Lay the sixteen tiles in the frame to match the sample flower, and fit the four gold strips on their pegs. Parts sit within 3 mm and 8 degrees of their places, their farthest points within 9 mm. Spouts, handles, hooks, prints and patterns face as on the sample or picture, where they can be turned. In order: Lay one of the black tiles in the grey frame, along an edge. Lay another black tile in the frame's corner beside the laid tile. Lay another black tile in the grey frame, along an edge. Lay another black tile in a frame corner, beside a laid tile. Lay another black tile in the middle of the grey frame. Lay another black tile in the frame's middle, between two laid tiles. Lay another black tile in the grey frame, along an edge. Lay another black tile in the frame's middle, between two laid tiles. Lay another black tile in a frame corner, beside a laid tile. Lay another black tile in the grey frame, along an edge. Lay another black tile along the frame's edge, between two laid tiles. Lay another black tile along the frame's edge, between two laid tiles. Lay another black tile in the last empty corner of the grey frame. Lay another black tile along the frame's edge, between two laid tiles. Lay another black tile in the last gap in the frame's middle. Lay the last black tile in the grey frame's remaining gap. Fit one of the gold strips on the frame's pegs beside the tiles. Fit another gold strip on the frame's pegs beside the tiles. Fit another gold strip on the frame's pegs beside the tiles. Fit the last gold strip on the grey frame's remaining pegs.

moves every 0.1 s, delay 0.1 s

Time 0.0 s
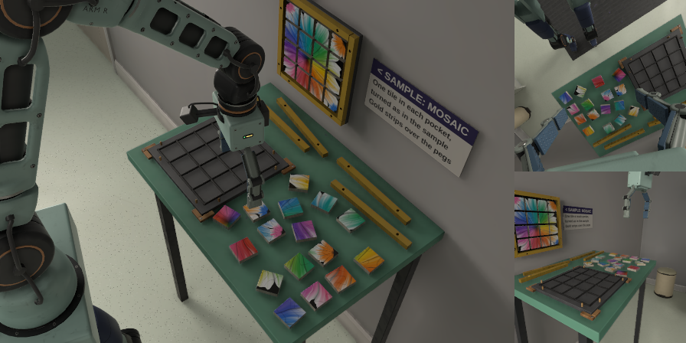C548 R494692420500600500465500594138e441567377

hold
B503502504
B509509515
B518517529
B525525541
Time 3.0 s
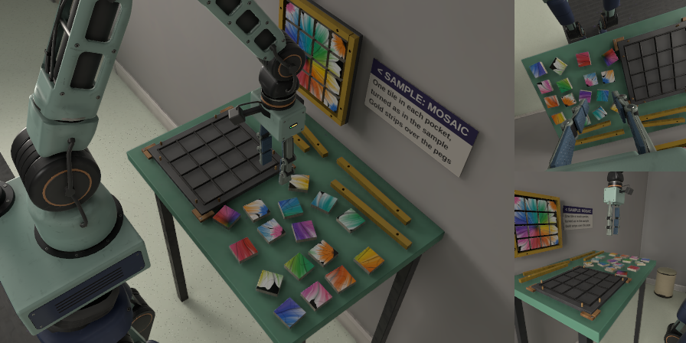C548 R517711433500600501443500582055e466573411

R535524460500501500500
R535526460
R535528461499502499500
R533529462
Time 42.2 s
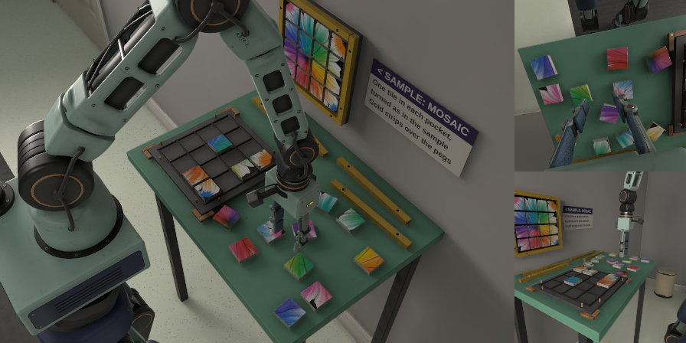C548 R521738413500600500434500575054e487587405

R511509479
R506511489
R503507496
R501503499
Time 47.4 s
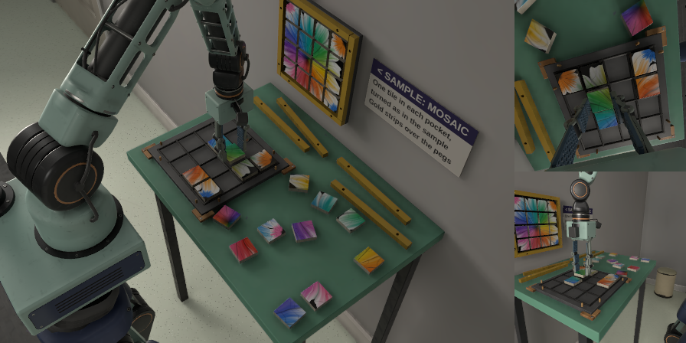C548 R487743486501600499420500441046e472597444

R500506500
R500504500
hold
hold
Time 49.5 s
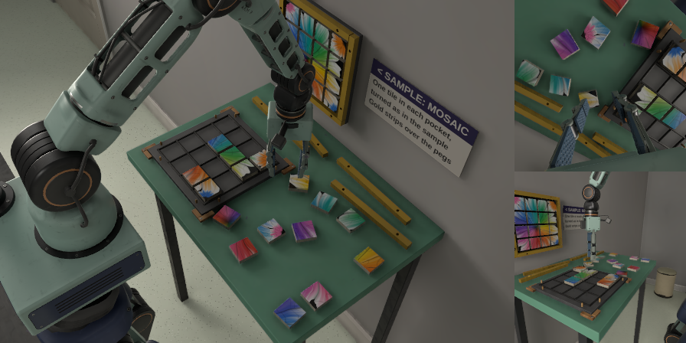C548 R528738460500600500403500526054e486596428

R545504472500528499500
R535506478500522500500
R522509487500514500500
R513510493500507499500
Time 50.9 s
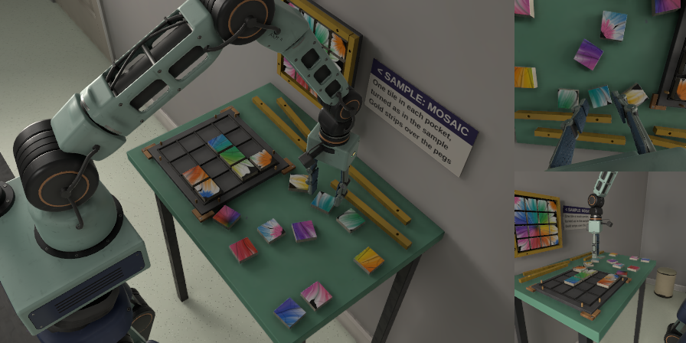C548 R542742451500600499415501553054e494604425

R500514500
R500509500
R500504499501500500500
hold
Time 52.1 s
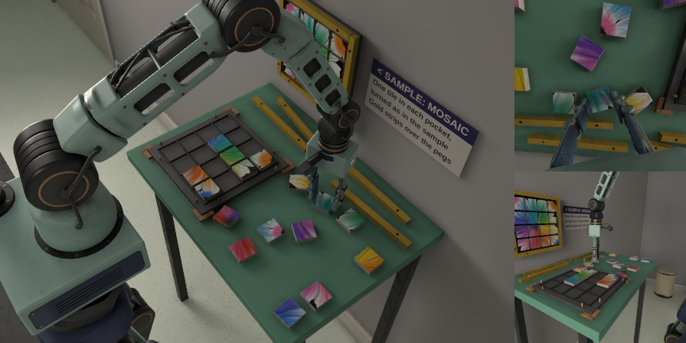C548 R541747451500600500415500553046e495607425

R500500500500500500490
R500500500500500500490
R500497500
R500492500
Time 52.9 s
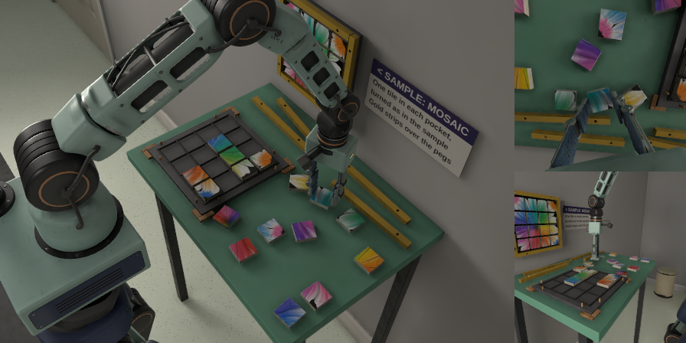C548 R539741453501600500416500554046e491601426

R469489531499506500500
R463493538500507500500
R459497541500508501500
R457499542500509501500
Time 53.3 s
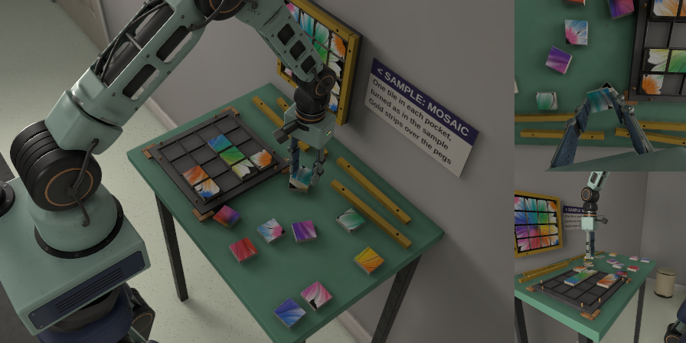C548 R525737468501600500422501562046e481598437

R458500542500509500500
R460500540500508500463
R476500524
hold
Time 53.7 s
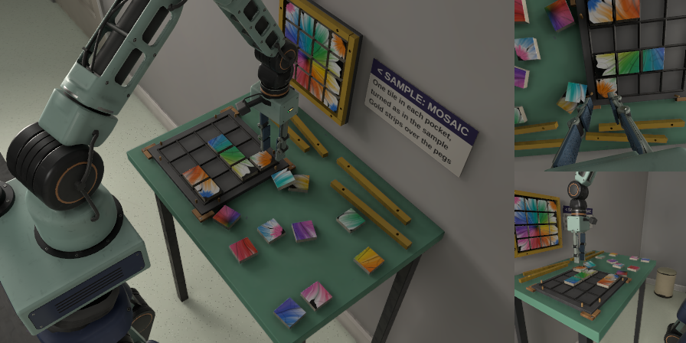C548 R508737485501600499430501571032e470598447

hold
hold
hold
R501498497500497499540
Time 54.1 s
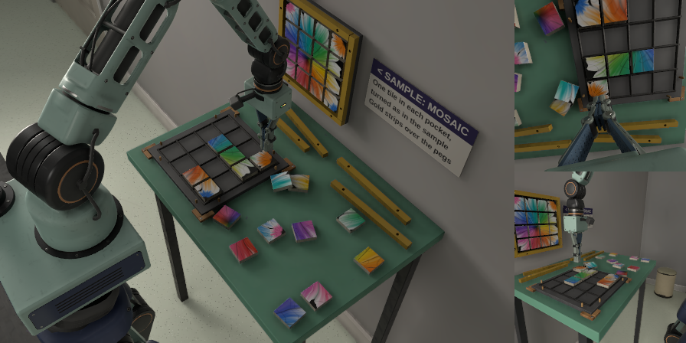C548 R508737485500600500430500572000e471598447

R502496494499492498540
R504496489499485496540
R505497484498479495540
R507498479497473493531
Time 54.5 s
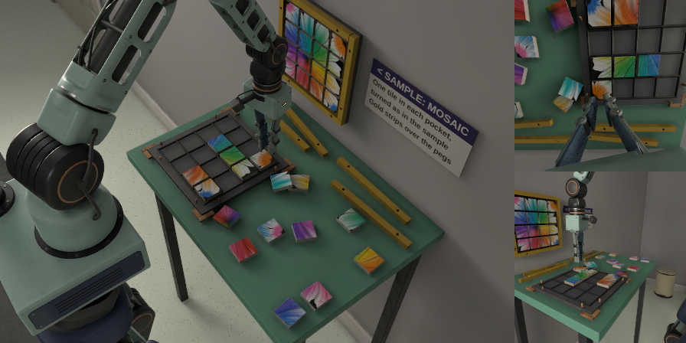C548 R509736482505600499419504559030e469595445

R508500475496468492500
R508501475495467492500
R508502475494468492500
R507504479493472494500
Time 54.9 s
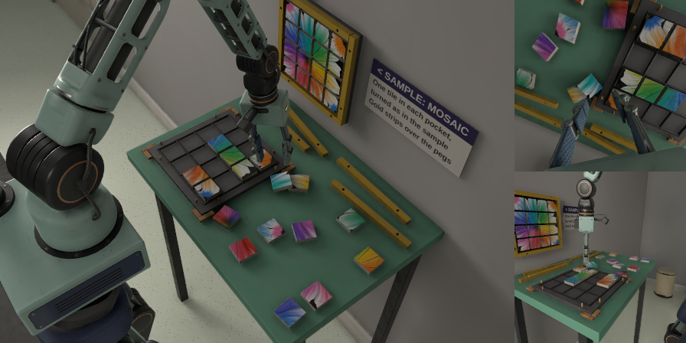C548 R513736470519598497402519509054e467591443

R505506484494479495500
R504510489496487497500
R501512494498493498500
R501508497499497499500
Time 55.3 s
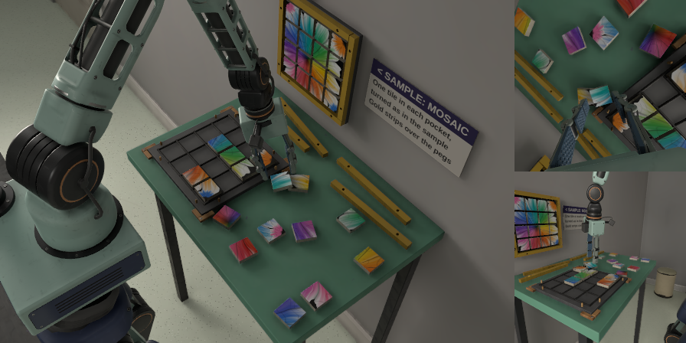C548 R514740465524597496404523486054e466593446

hold
R500500500
hold
hold
hold
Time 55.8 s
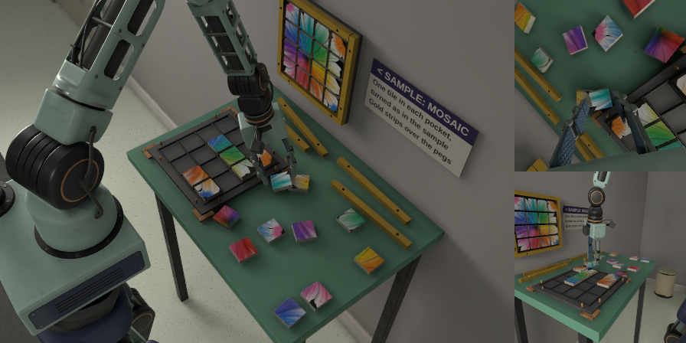C548 R514741465524597496404524484054e466593447

R502506500
R504512500500501501500
R504512500
R502508500
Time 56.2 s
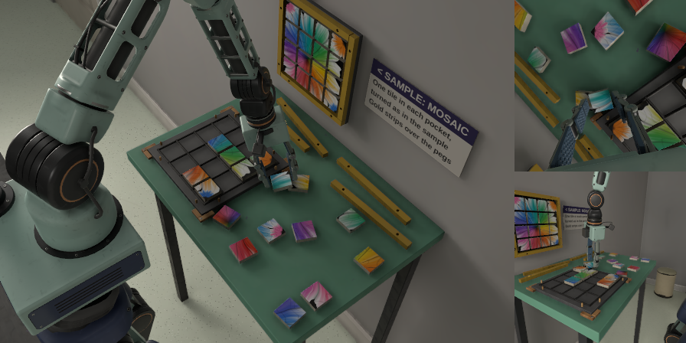C548 R515744465523597496404523485054e468596448

R500504500
hold
hold
hold
R500500500500500500460
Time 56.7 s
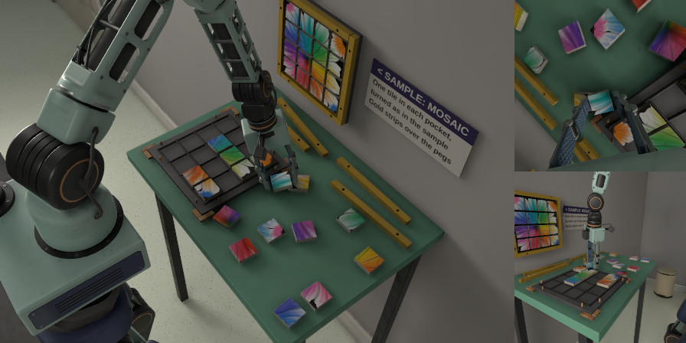C548 R515745465524597496404523485054e468597448

R500500500500500500460
R500500500500500500460
R500500501500500500490
R500500500500500500490
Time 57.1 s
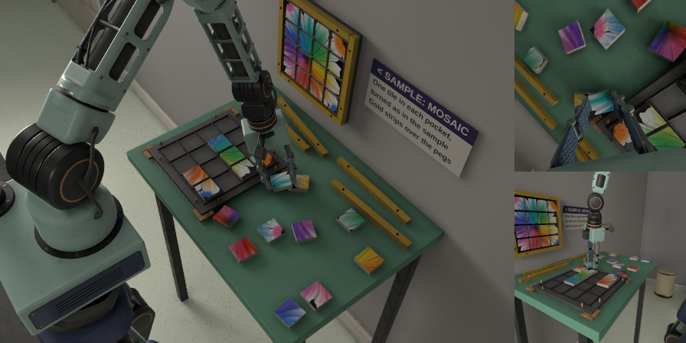C548 R515745465524597496404523485046e468597448

R500500500500500500490
R499497500
R498492501
R495487504500499501500
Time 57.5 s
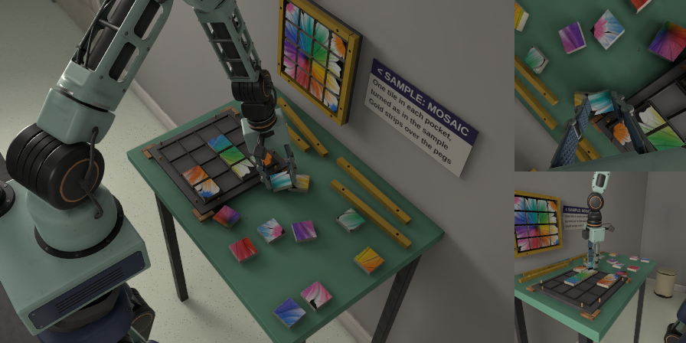C548 R515744465524597496404523485046e468596448

R491483508500497502500
R486482517500494503500
R483484525499491505500
R479489534498488507500
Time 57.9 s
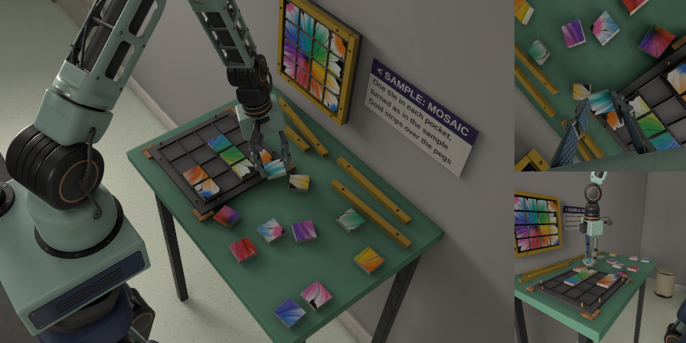C548 R509736474518598497405517475046e467591443

R474494543499484508500
R471498546500483508500
R470500547500483509500
R473502543500484508500
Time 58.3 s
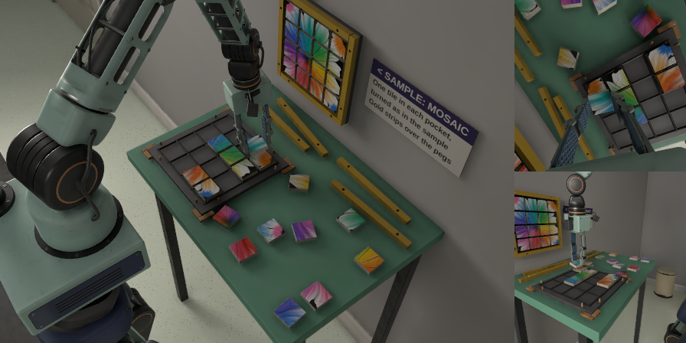C548 R498735491508600498411506454046e471595445

R478504535501487507500
R484507525501491505500
R491509515501494503500
R496509507
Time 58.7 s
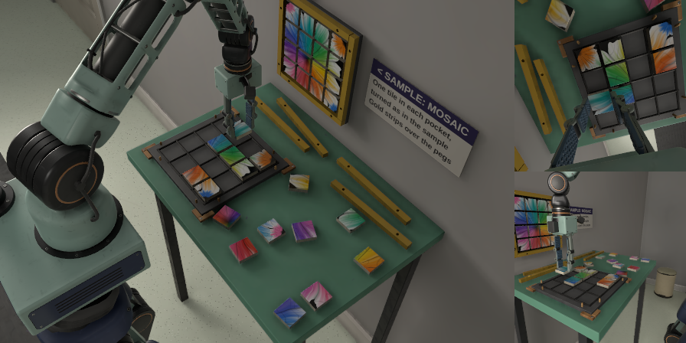C548 R491738503501600499419500441046e474602448

hold
R500501500501500500500
hold
hold
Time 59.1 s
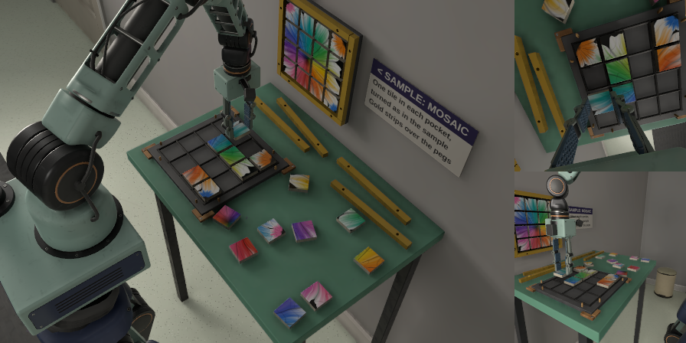C548 R490740503500600500420500441046e474603449

hold
R499502500499500499500
R499505500498500499500
R500507500
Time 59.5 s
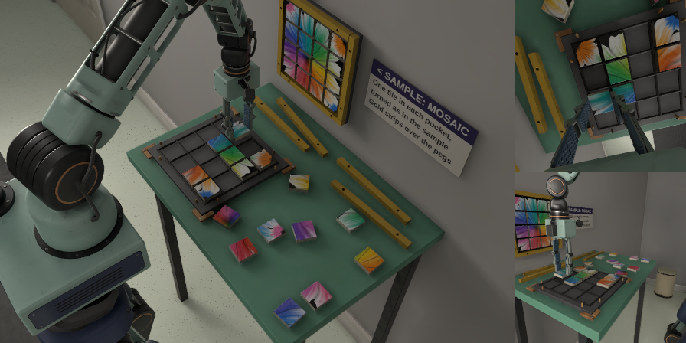C548 R490741503501600498420500441046e473604450

R500506500
R500504500
R500502500
R500501500
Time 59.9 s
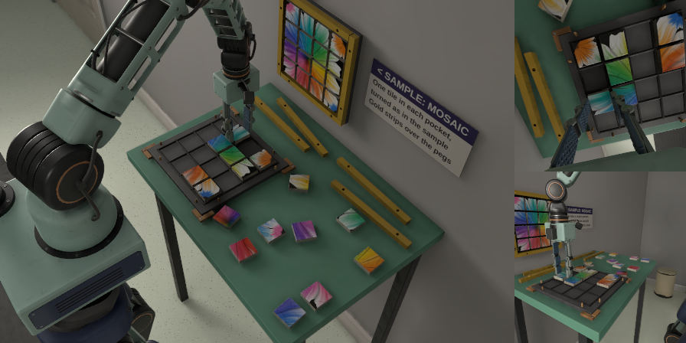C548 R490743503501600498420500441046e474605451

hold
hold
R500500500500500500510
R500500500500500500508
hold
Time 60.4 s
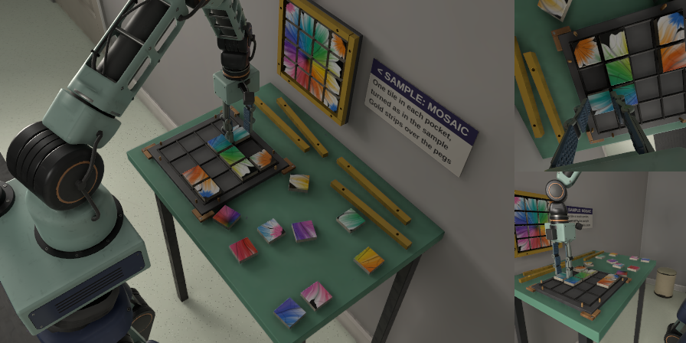C548 R490743503501600498420500441054e474605451

hold
R500499500
R500496500
R500492499
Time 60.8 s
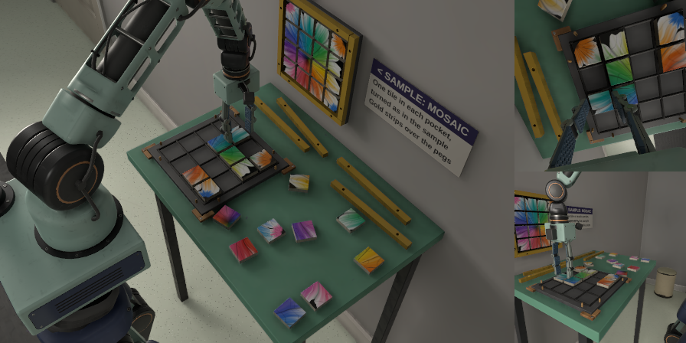C548 R490743503501600498420500441054e474605451

R504489495
R509488489
R517489479500499500500
R525491469
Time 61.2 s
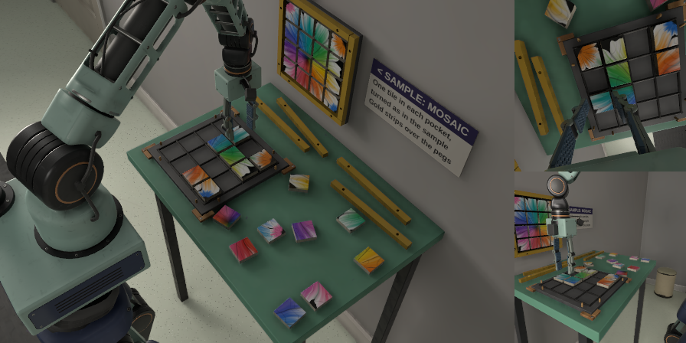C548 R493738500501600498420500440054e475600446

R532495460
R536497455
R538499453500499501500
R538499452
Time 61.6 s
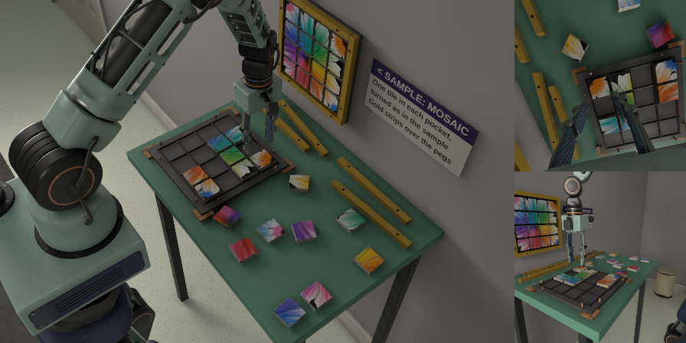C548 R507736482501600498420500440054e483597433

R538500451500499500500
R539500452
R539500452500499500500
R538500452
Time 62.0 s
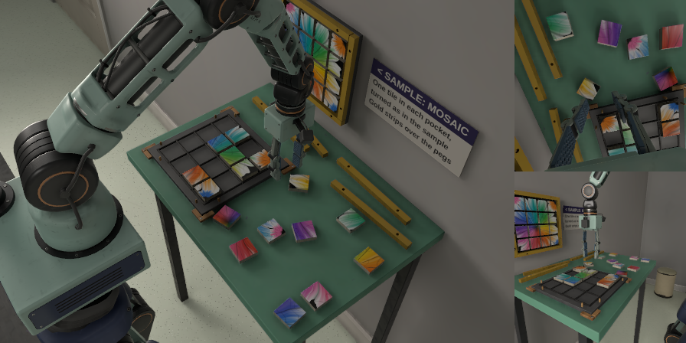C548 R523736461501600499421500438054e491596418

R539500451
R539500452500499500500
R538500452
R538500453
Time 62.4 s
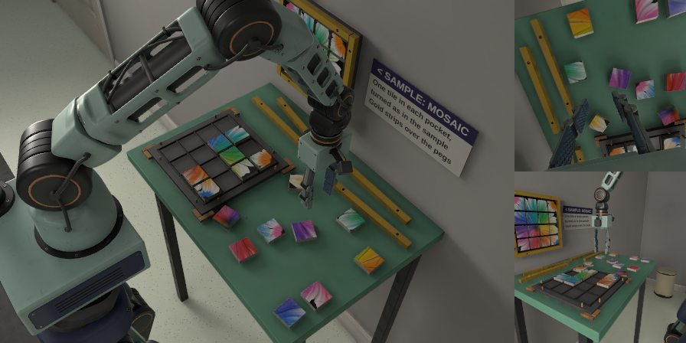C548 R542736437500600499422499437054e497599402

R539501452500499499500
R537503454
R531505460
R525508469500500500500
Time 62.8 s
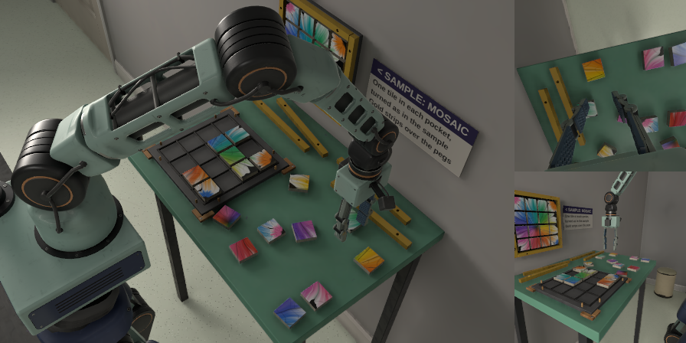C548 R556737418500600499423500437054e502605389

R516512480
R509514489
R504509496
R501503499
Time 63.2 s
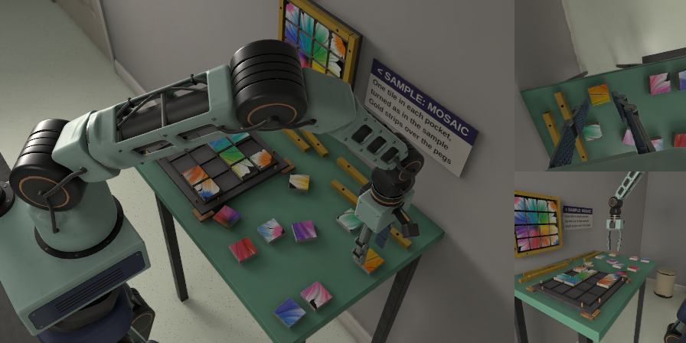C548 R562742410499600499423499436054e505610386

hold
hold
R500500501
hold
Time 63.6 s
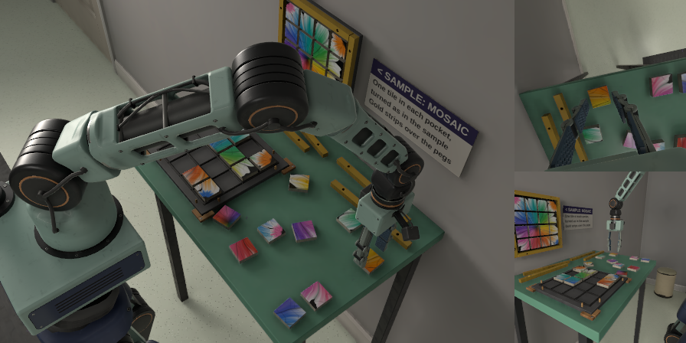C548 R562742410500600499423500436054e505610386

hold
R500507501
R501514501500499500500
R501514501
R500510500
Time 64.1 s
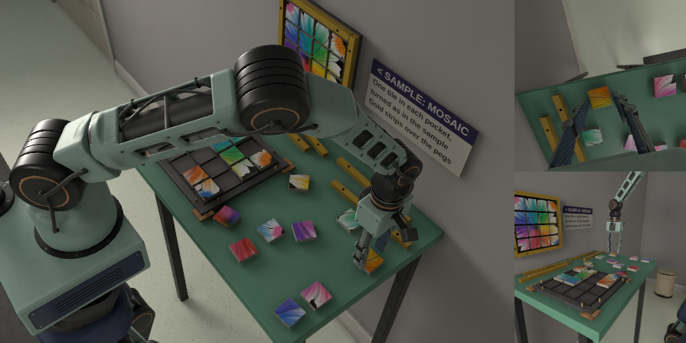C548 R562746411500600499423499436054e507613387

hold
hold
hold
R500500500500500500460
R500500500500500500460
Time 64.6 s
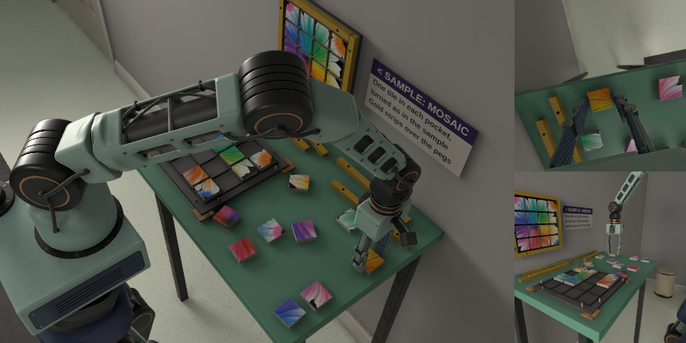C548 R562747411500600499423500436054e507614387

R500500500500500500460
R500500500500500500460
R500500500500500500490
R500500500500500500490
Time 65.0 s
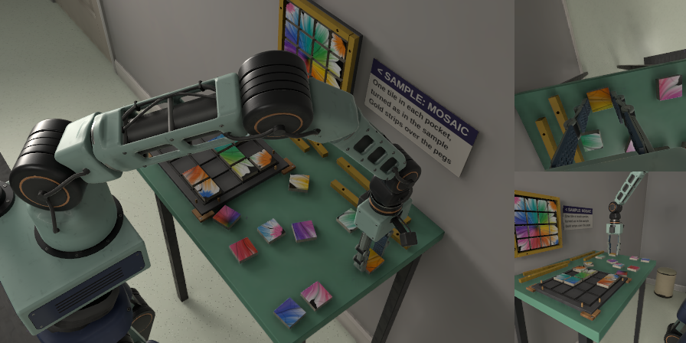C548 R562747411500600499423499436046e507614387

R500497500500500500490
R500492500
R498486502500502499500
R493483505500504500500
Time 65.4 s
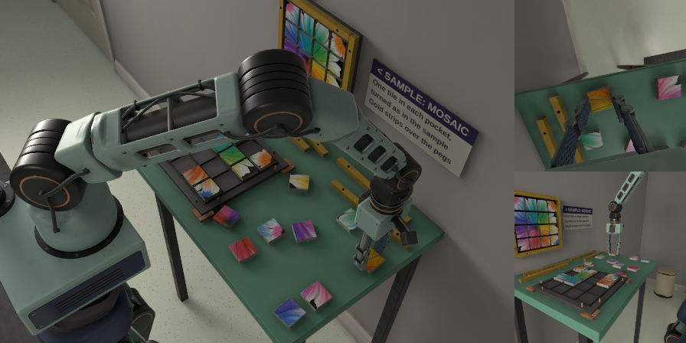C548 R562745411500600499423500436046e506611387

R484482512500508500500
R475485519500513500500
R466489525500518500500
R458493531500522501500
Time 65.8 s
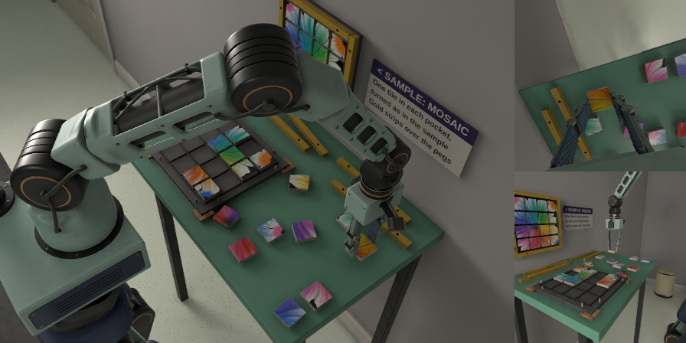C548 R554738417501600499414501449046e500602393

R454497534500524501500
R454499535500524501500
R454499534500525501500
R455499533500525501500
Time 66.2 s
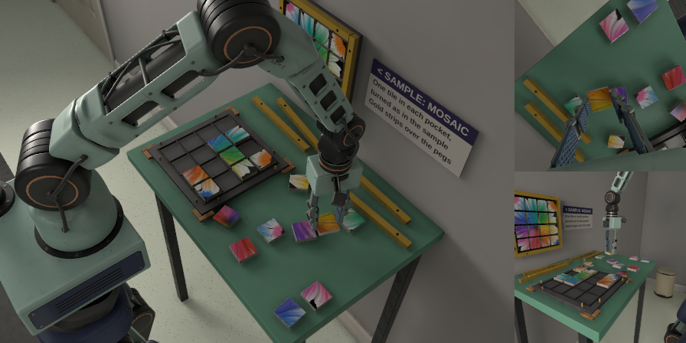C548 R532737434501600500401501487046e492593408

R454500534500524500500
R453500535500524500500
R454500534500525501500
R454500533500525501500
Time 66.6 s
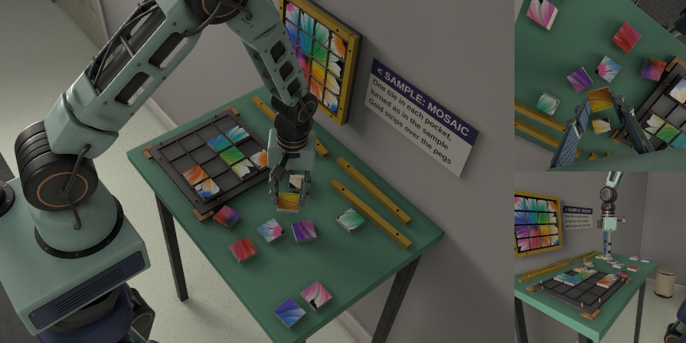C548 R514737448501600500402501520046e481589424

R455499533500524501500
R453499535500524500500
R453500535500525500500
R454501534500525500500
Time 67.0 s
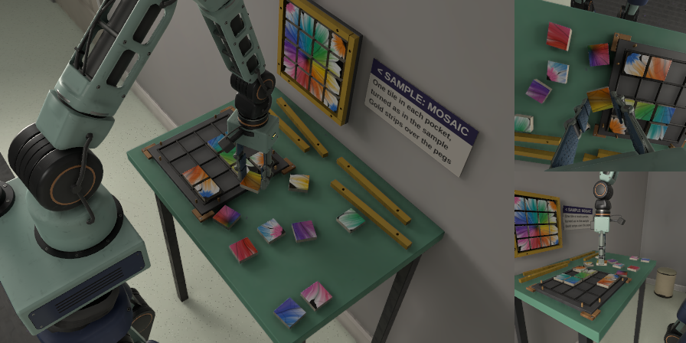C548 R494737463501600500416501554046e466587439

R459501531500522501500
R465502526500518501500
R476504518501513500500
R486506510501508500500
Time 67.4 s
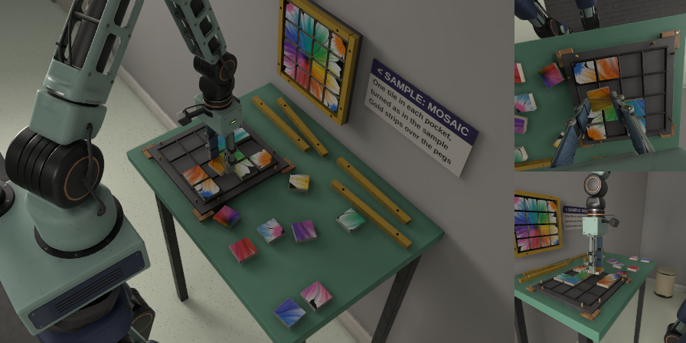C548 R478738475500600500436501577046e454588448

R493505505
R498503502500501501500
hold
R500500500500500500500
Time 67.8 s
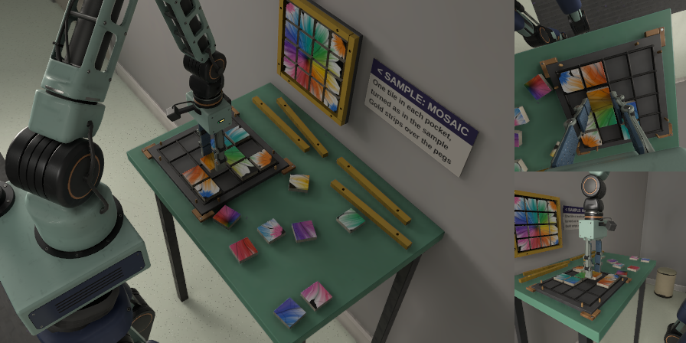C548 R475740477500600500441500580046e454590450

hold
hold
hold
R501503500
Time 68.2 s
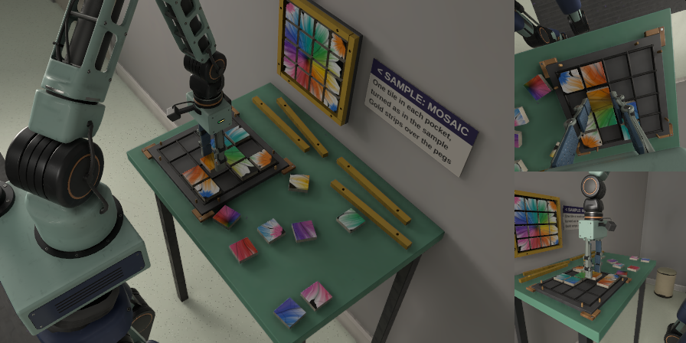C548 R475740478500600500441500580046e454590450

R501506501
R500508501
R500508500
R500506500
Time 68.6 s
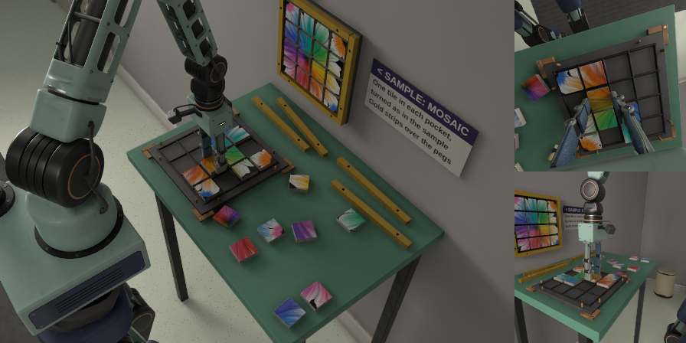C548 R475743478500600500440500580046e455592452

R500503500
R500501500
hold
hold
R500500500500500500510
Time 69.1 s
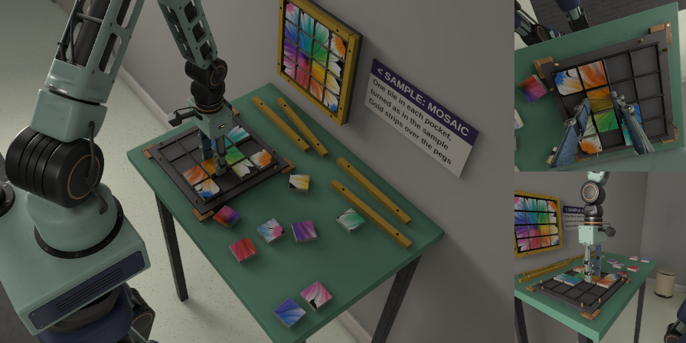C548 R475744478500600500440500580046e455593452

R500500500500500500508
hold
hold
R500498500
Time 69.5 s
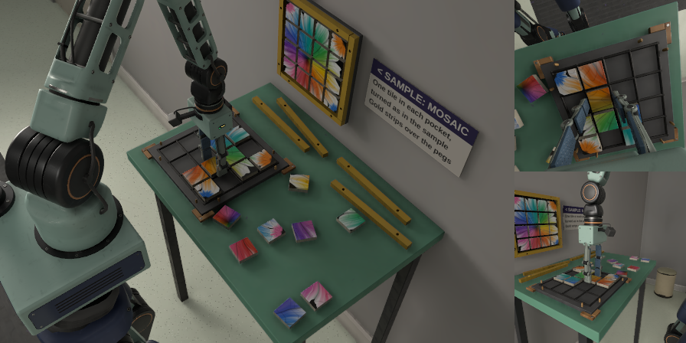C548 R475744478500600500440500580054e456593452

R500494500
R502490497
R505488492
R511489484
